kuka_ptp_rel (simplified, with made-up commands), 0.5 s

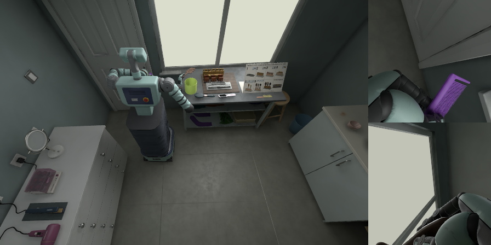R joints -7 37 -21 118 47 82 -98, 415 -353 934, 84 -54 6, 1 12 99, 4, tips 14 30 105, 19 46 106, 4 47 105. L joints 73 40 -81 103 55 -73 -127, 553 25 809, 66 -65 -38, -2 -52 85, 0, tips 13 -32 104, 18 -41 105, 3 -42 105. Torso joints 206. Base. Camera -927 -440 1996, 57 5 -82, 3 -100 -4

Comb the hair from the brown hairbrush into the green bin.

R: PTP_REL {A1 5.08, A2 -7.54, A3 -0.35, A4 -5.90, A5 -4.26, A6 1.90, A7 -3.50}
R: GRIP(0.0)
L: PTP_REL {A1 -0.02, A2 0.03, A3 0.03, A4 -0.03, A5 0.00, A6 0.06, A7 -0.07}
